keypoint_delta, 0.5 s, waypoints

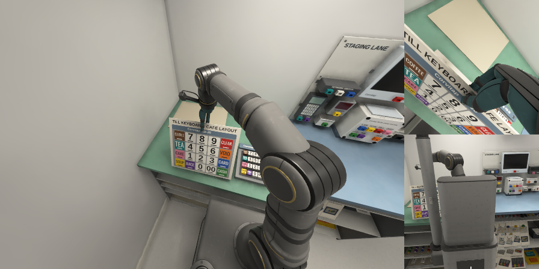R 4 408 375, -14 87 -48, 23 50 83, 0, tips 14 33 104, 17 43 105, 3 43 104. Base. Camera 638, 0 77 64, 100 0 0

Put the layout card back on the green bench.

R500503500499499497501503505t506530483i498479488m501493496
